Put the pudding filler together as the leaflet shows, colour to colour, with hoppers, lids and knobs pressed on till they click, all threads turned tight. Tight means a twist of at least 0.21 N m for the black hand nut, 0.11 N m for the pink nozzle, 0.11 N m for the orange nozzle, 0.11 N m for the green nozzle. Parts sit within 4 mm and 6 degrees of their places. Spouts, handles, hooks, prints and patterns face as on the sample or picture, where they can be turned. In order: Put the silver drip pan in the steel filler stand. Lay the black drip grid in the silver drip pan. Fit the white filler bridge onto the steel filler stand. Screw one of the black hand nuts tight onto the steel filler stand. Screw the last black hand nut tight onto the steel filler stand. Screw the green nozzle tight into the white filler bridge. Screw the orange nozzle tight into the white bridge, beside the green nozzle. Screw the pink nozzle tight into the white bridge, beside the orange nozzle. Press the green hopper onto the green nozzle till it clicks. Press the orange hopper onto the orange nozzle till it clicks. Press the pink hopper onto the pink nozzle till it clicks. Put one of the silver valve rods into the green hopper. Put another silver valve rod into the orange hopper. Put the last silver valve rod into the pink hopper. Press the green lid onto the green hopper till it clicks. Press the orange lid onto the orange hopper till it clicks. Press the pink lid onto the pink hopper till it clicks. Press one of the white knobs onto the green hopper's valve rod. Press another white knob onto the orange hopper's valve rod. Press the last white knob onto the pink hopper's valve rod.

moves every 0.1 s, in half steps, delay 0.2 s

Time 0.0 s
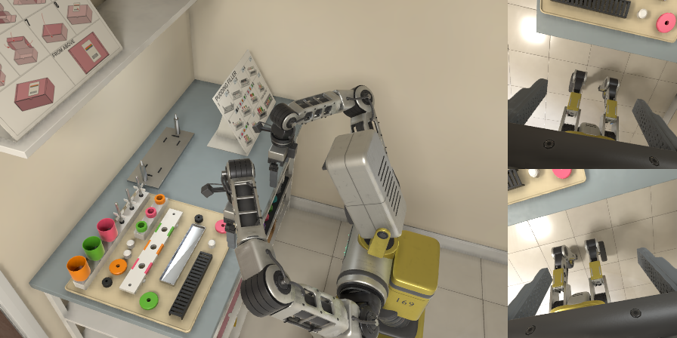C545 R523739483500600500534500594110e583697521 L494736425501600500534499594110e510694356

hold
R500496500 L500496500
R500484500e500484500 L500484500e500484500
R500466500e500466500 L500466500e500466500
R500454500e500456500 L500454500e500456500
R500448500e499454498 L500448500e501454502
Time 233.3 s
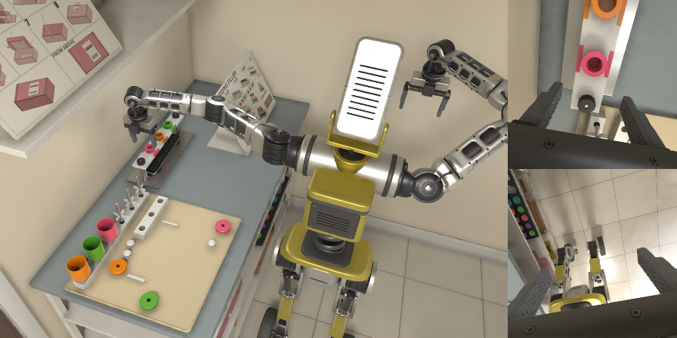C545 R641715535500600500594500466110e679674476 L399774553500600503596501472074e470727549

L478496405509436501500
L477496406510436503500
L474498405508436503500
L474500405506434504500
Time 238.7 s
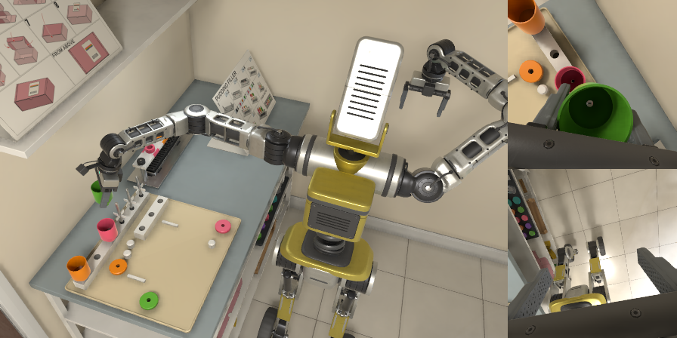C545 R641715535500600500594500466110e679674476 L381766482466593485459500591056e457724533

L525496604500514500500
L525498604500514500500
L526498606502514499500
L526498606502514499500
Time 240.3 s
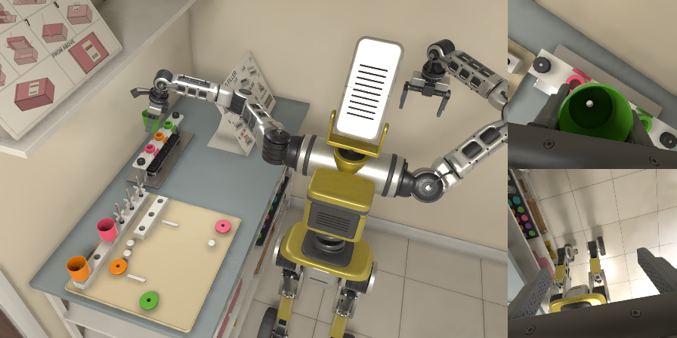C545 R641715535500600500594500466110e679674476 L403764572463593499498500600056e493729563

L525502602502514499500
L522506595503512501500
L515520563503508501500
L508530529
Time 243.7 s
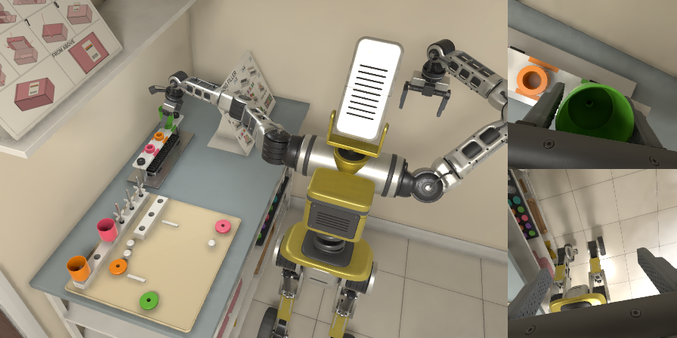C545 R641715535500600500594500466110e679674476 L410782601463593505512500599070e492735562

L500452500
L500424500
L498406496500498500504e495446504
L488410477e496446502
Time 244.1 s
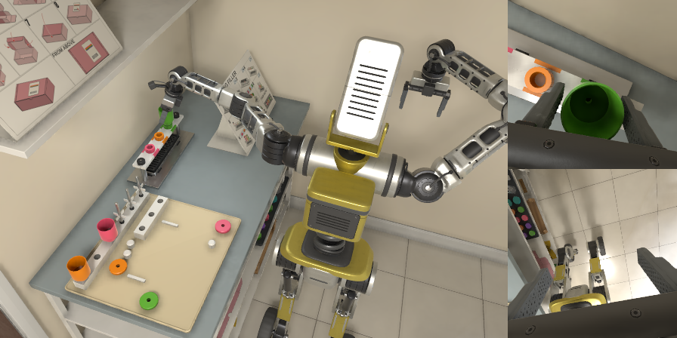C545 R641715535500600500594500466110e679674476 L410772601463593505512500599070e492730563

L478428453
L467464429
L460498413
L456514403500502500500
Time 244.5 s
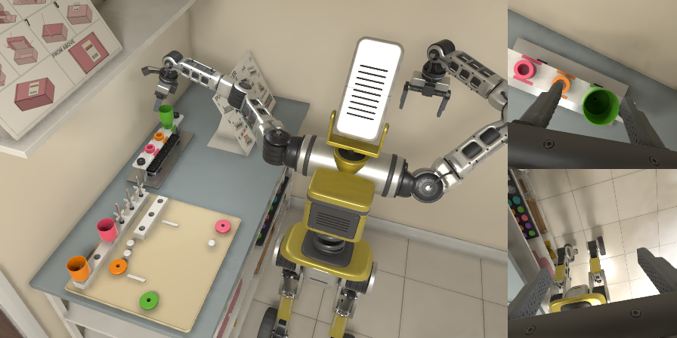C545 R641715535500600500594500466110e679674476 L406757592463593504511500599074e491722563

L456516403
L458518403
L459520404
L457520405500502500500e461500479
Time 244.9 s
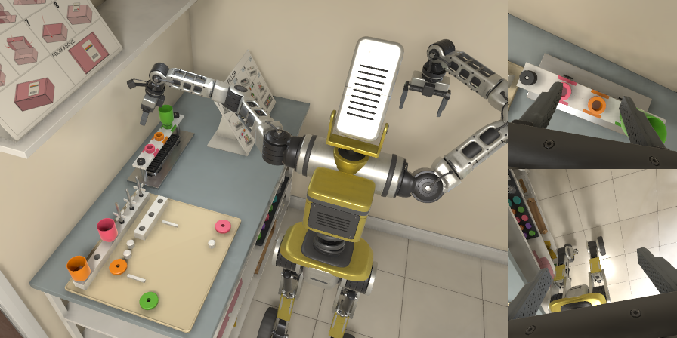C545 R641715535500600500594500466110e679674476 L398759573463593505512499599074e488725561

L457520405e462496477
L457520405
L458520407
L457520405498502501500
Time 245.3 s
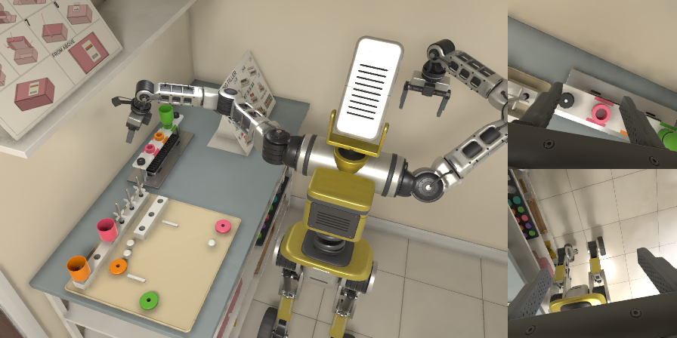C545 R641715535500600500594500466110e680674476 L387764550463593506513499599074e478725555

L459520405
L457520405500502500500
L458520407
L458518407
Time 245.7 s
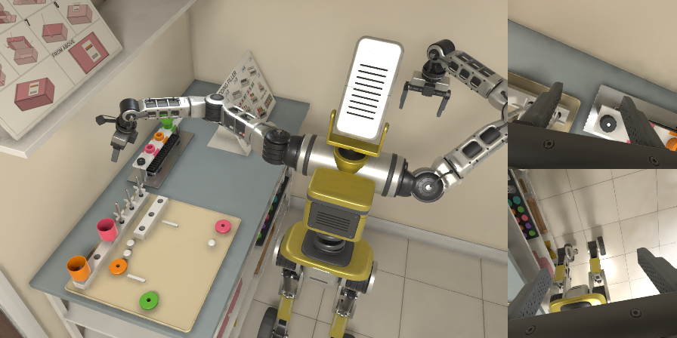C545 R641715535500600500594500466110e680674476 L379768532463593506514500599074e470726549

L462518412
L469514430
L479508454500502500500
L489504479
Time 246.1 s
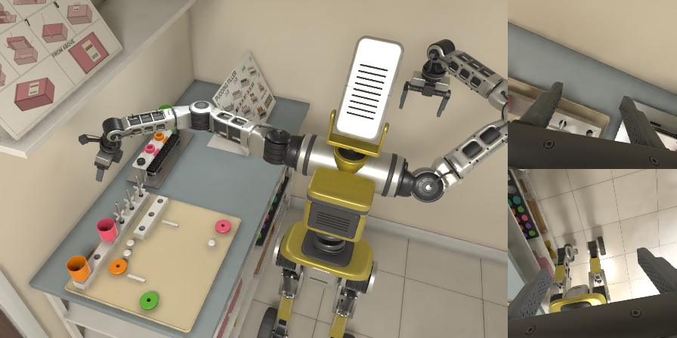C545 R641715535500600500594500466110e680674476 L370772512463593506514499599074e459725536

hold
hold
hold
hold
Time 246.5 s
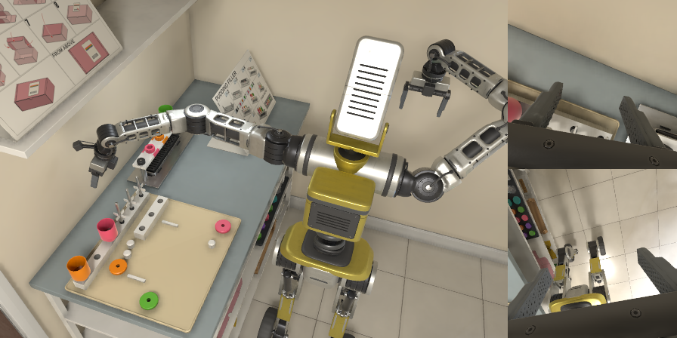C545 R641715535500600500594500466110e680674476 L368773508463593506516499599074e456724530

B500500501
B500500509
B500500524
R498500501 L500500496 B500500540
B500500553
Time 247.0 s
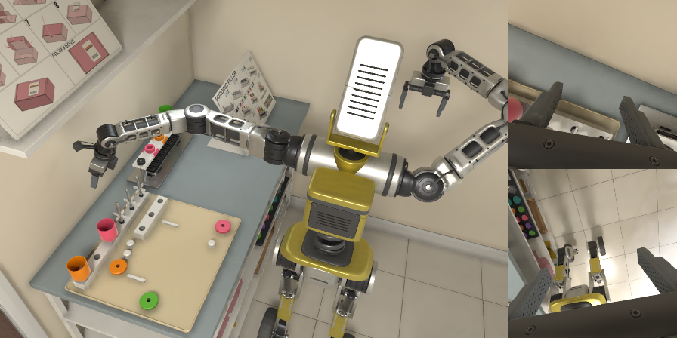C545 R640715536500600500594500467110e679674477 L368773506463593506515499599074e455724529

R498500501 L499500496 B500500562
B500500567
L500500498500498500500 B500500567
B500500561
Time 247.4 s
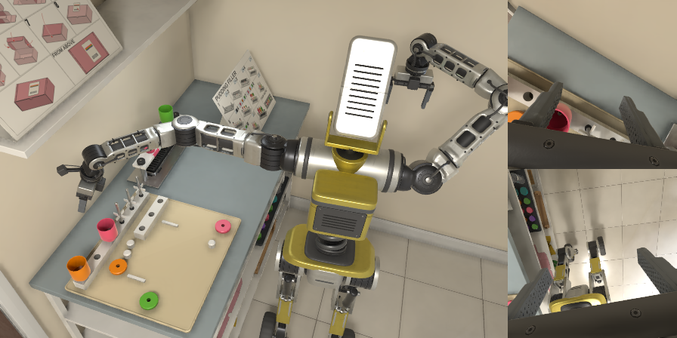C545 R628715546500600500598500482110e676674494 L364773474462593500499500600074e447724511

B500500550
L500500502 B500500537
L500500504 B500500521
R502500500 L500500504
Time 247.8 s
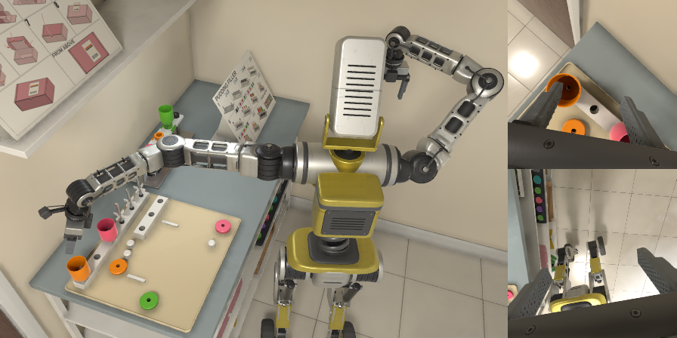C545 R612715555500600500600500500110e669674513 L365773436463593493480499598074e440724487

L500500504500502500500
R502500500 L500500502
hold
hold
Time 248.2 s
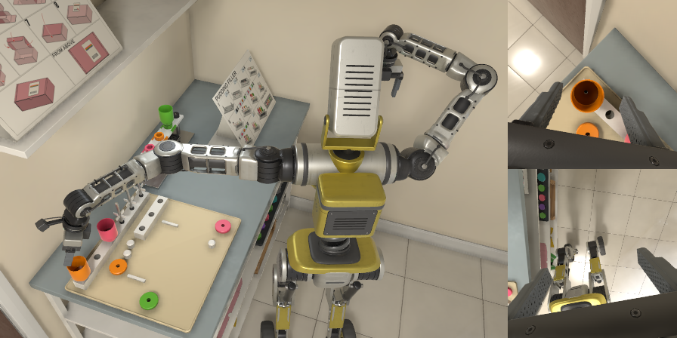C545 R609715557500600500600500504110e667674516 L366773429463593492477499597074e439724483

hold
L500514498
L500530496
L500534498
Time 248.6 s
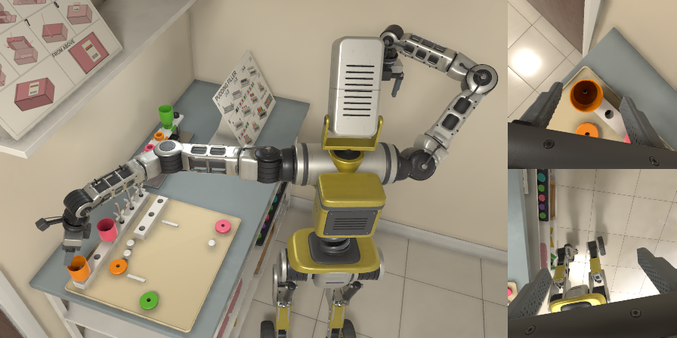C545 R609715556500600500600500504110e667674516 L366773429463593492477499597074e439724483

L500528500
L500516500
hold
hold
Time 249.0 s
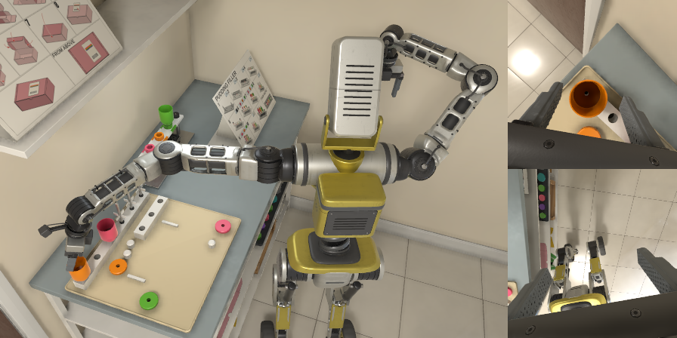C545 R609715557500600500600500504110e667674516 L366780429463593492477499597074e439724482

hold
L498522498
L496546498
L496558498
L498560500
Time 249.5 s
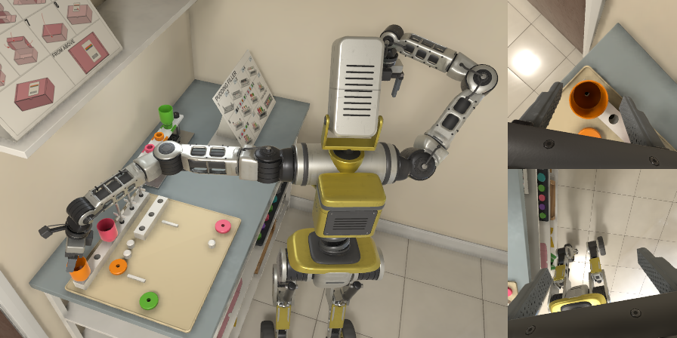C545 R609715557500600500600500504110e667674516 L366783429463593492477499597074e439724481

L500560500
L500556500
L500546500
L500532500
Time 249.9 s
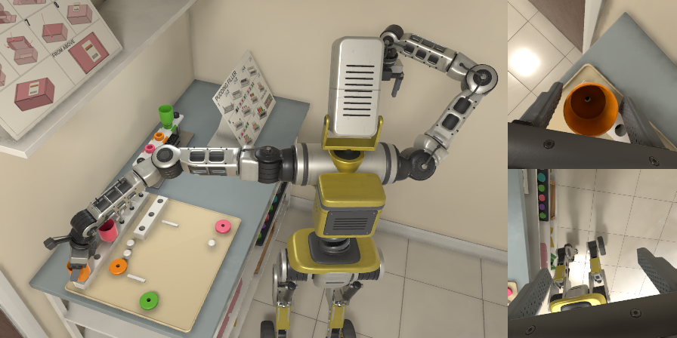C545 R609715557500600500600500504110e667674516 L366797428463593492477499597074e439725476

L500516500
hold
hold
hold
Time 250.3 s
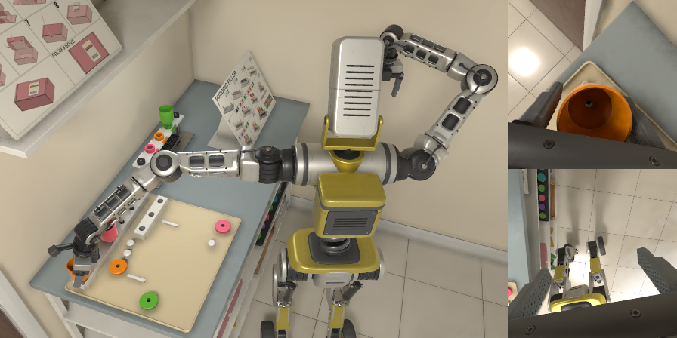C545 R609715556500600500600500504110e667674516 L365802428463593492477499597074e439725474

L500500500500500500460
L500500500500500500460
L500500500500500500460
L500500500500500500490
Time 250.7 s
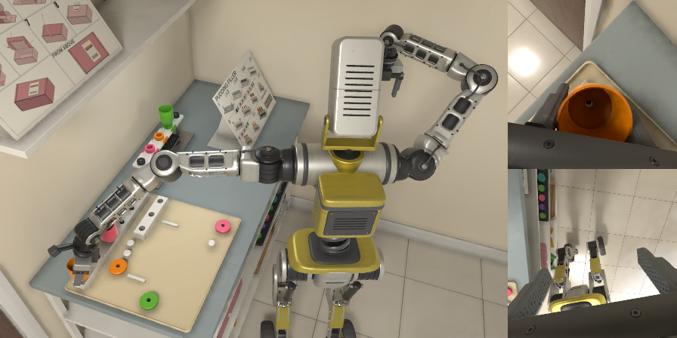C545 R609715557500600500600500504110e667674516 L365802429463593492477499597057e439725474

L500500500500500500490
L500500500500500500490
L502488500
L502468500
L502444510500502500500
L504424528500506500500
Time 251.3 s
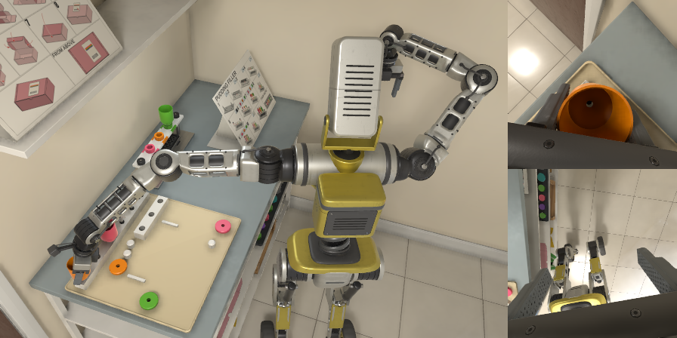C545 R609715556500600500600500504110e667674516 L366801429463593492477499597057e439725475

L504420554500514500500
L506432576500522500500
L510444588500524500500
L511450594500526500500
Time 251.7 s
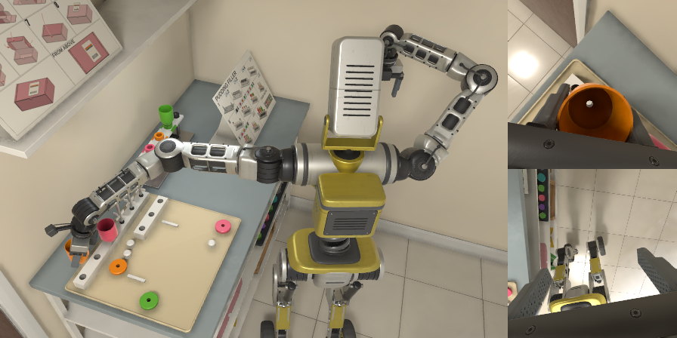C545 R609715557500600500600500504110e667674516 L366785437463593495485499599057e440725486

L513454596500526500500
L513460596500526500500
L513464600500526500500
L513470602500526498500
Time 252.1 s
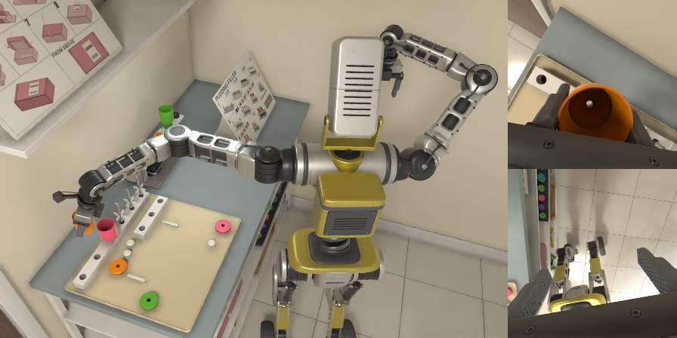C545 R609715557500600500600500504110e667674516 L369773460462592503507500600057e446724505

L513474602500526498500
L513478602500526500500
L513480604502526500500
L513482604502526500500e532488544
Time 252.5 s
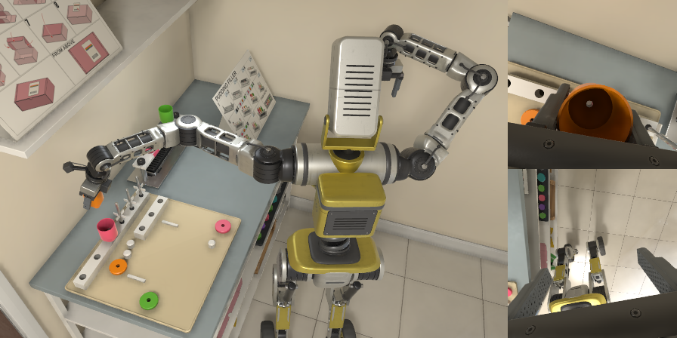C545 R609715556500600500600500504110e667674516 L372767483464593510526500596057e452723517

L513484604500526500500e532484538
L515484604500524500500
L515486604500524500500
L515486606500526500500
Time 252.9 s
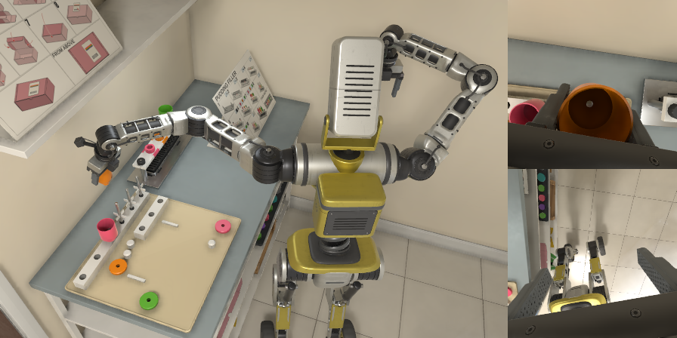C545 R609715556500600500600500504110e667674516 L375764503466593516542500591057e457721524

L513486604500526500500
L513486602500526500500
L512488586502522500500
L510492562502514500500
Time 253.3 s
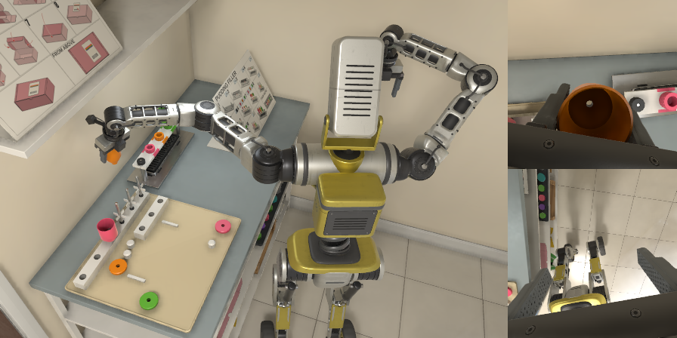C545 R609715557500600500600500504110e667674516 L378760529470593522561500579057e464720531

L506494536500508500500
L502498516500504500500
hold
hold
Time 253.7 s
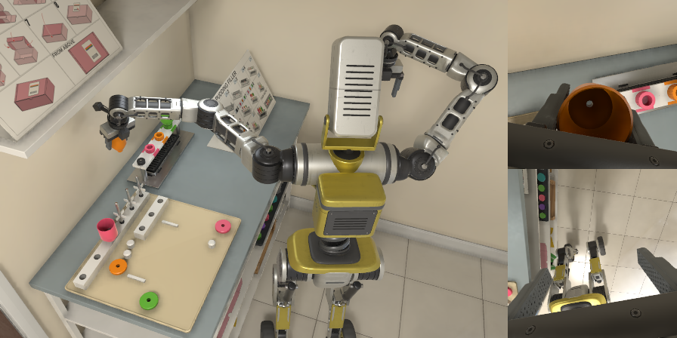C545 R609715557500600500600500504110e667674516 L380759538472593525567500575057e466719532

hold
B500500495
B500500482
L500498502 B500500464
R504500500 L502498504 B500500449
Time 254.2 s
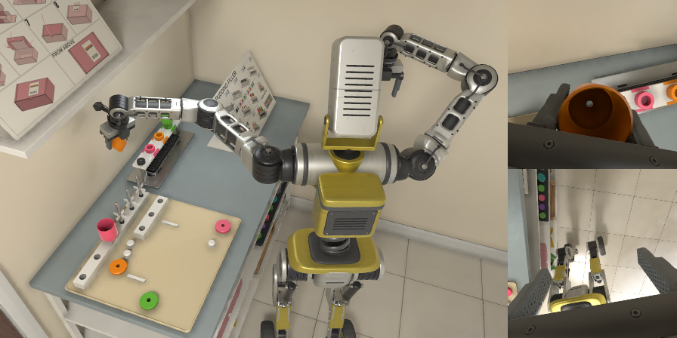C545 R610715556500600500600500502110e668674514 L380759540473593526567500574057e467719534

B500500440
L502500502 B500500441
B500500449
L500500498 B500500463
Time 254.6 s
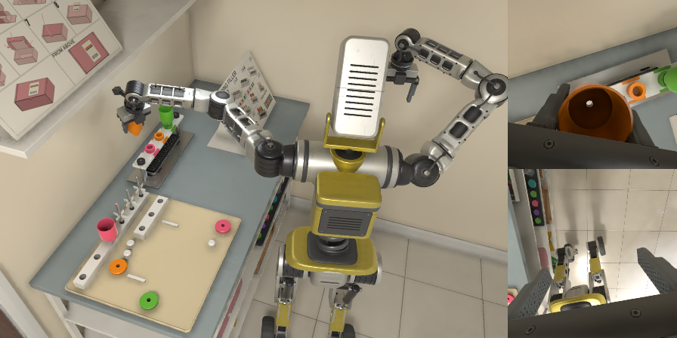C545 R622715550500600500599500489110e674674501 L392759565476593529577500564057e477719546

L497500497 B500500481
R498500501 L497500497
R496500501 L497500497
hold
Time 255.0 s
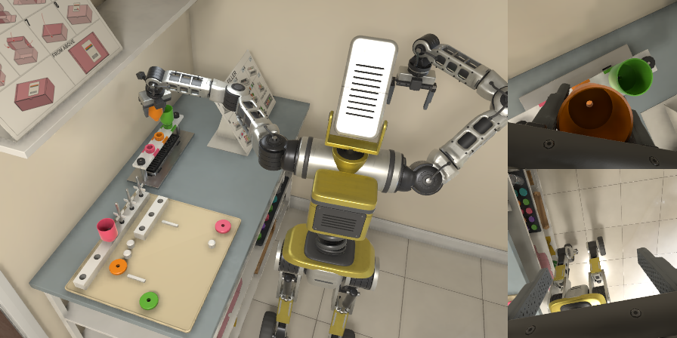C545 R632715543500600500597500478110e678674489 L406759585480593531584500555057e487720556

hold
hold
hold
L500520500
L501540502
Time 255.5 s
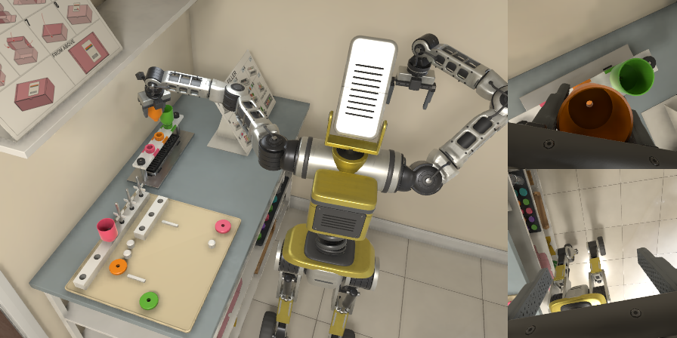C545 R631715543500600500597500478110e677674489 L405759584480593532584500555057e487719556

L501546502
L500538500
L502522499
hold
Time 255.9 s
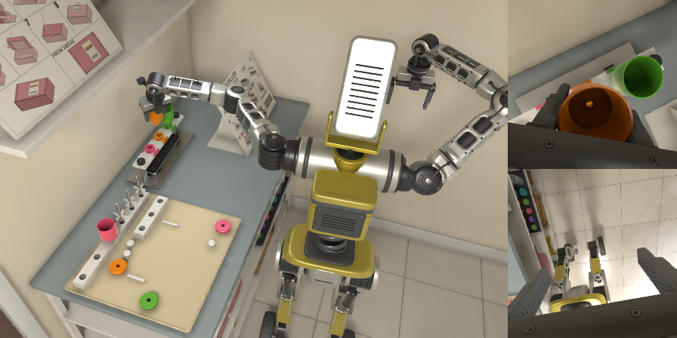C545 R631715543500600500597500478110e677674489 L405766584480593532584500555057e487723556

L500500500
hold
L500502500
L500518500
L500534500
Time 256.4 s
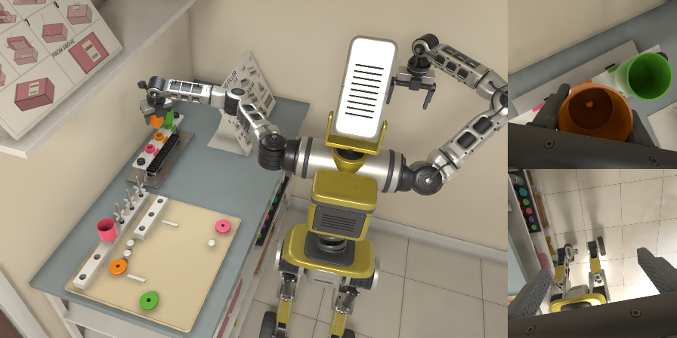C545 R631715543500600500597500478110e677674489 L405769584480593532584500555057e488725556

L500542500
L502540499
L501536502
L501532502
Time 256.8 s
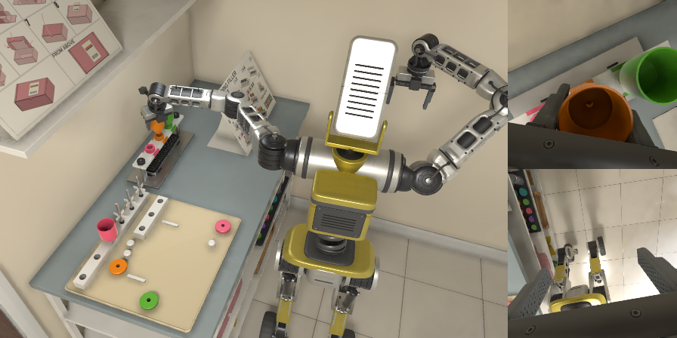C545 R631715543500600500597500478110e677674489 L405777584480593532584500555057e488729556

L500526500
L500522500
L499526502
L499532502
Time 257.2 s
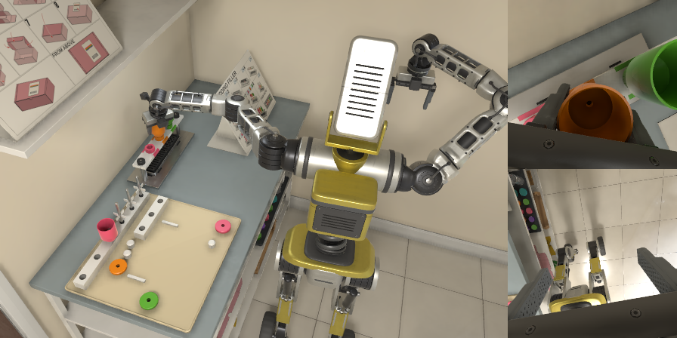C545 R632715543500600500597500478110e677674489 L405781584479592532584500555057e488732556

L499534502
hold
hold
L501526502
L501518502e505498503
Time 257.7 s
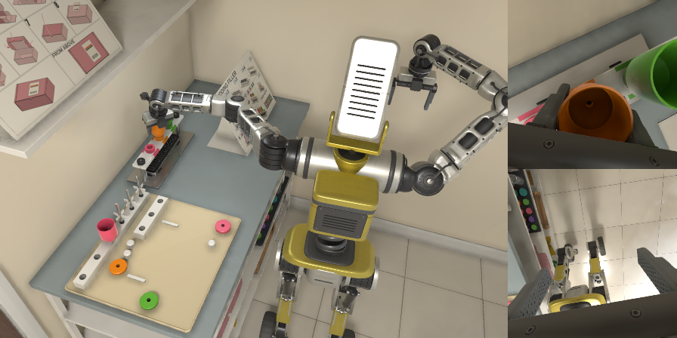C545 R632716543500600500597500478110e677674489 L405781584479592532584500555057e487732556

L501510502
L500506500
L500504500
L500504500500500500513
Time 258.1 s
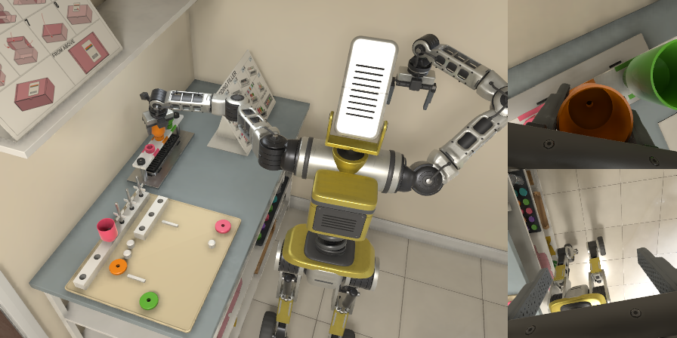C545 R631715543500600500597500478110e677674489 L405781584479593532584500555057e488731556

hold
hold
hold
L502496499
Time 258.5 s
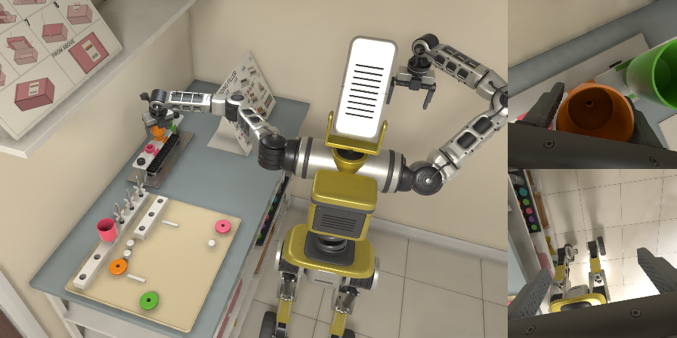C545 R631715543500600500597500478110e677674489 L405782584479593532584500555070e488731556

L500478500
L500454500
L499426498
L499408496500500500504
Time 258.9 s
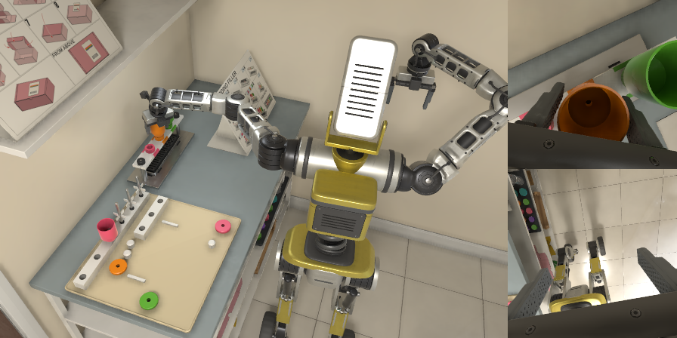C545 R631715543500600500597500478110e677674489 L405779584479593532584500555070e488730556

L496410478498500499500
L490426455495502497500
L484460426495506495500e478470487
L481494406493508496500
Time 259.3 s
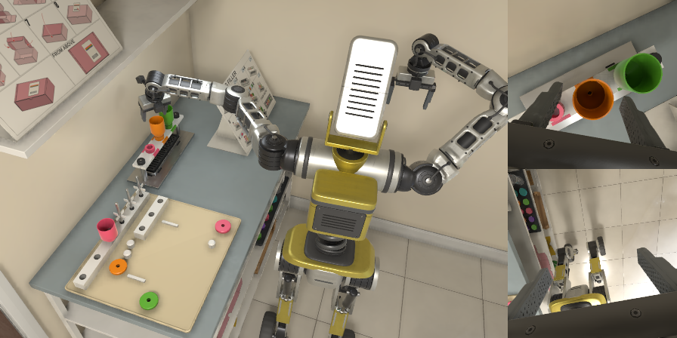C545 R631715543500600500597500478110e677674489 L404758579480593530584500554074e486720556

L478512398492508494500
L480516398490510494500
L480516398491510496500
L480516398491510496500
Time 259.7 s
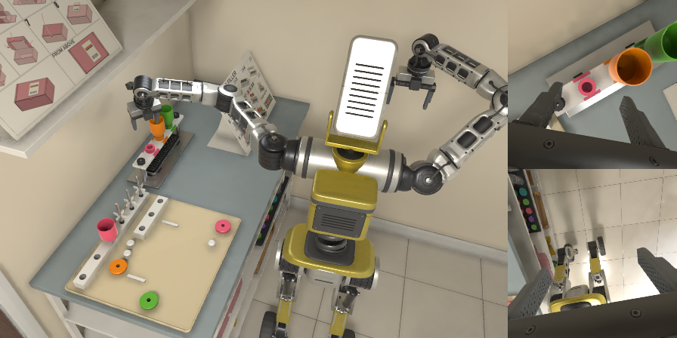C545 R631715543500600500597500478110e677674489 L400759558486596526587500549074e479719552

L480516398490508494500
L478516398490508494500e456502462
L478516398491508496500
L478516398493510496500
